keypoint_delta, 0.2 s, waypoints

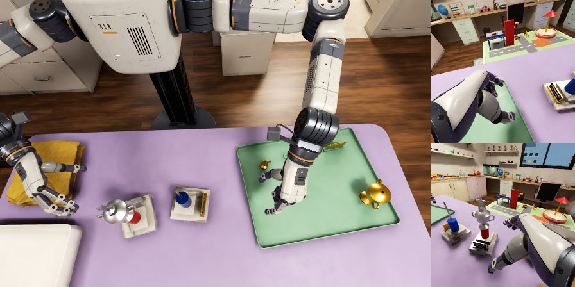R -399 539 148, 61 79 -5, 19 -21 -96, 96, tips 15 -12 123, 21 106 124, 4 106 125, -13 107 122, -28 104 102. L 100 580 129, -47 88 -3, -10 -2 99, 47, tips 15 -4 124, 15 -89 125, 6 -43 74, -9 -40 66, -21 -39 59. Base. Camera 700, -5 89 44, 100 6 0

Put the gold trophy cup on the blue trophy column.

R501500500498502499498500499i500500500 L617486524508508463544508481t500500500i500500500m500500499l500500500 B500501500
